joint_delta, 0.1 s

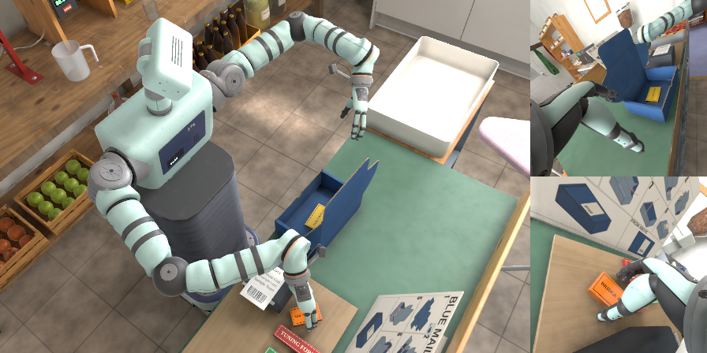R joints 84 37 -65 77 80 -116 133, 651 -152 36, 1 -2 -100, 76 -65 2, 67, tips 13 0 105, 18 79 106, 3 78 106. L joints 35 95 -10 102 150 -74 4, 474 328 194, -11 -35 -93, -77 62 -14, 81, tips 13 10 103, 18 -89 104, 4 -89 105. Torso joints 190. Base. Camera 842 -472 1175, -38 43 -82, 80 60 -6

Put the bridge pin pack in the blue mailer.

R490496496496485514497500i500500500m500500500 Lt500500500i500500500m500500500 B500500500
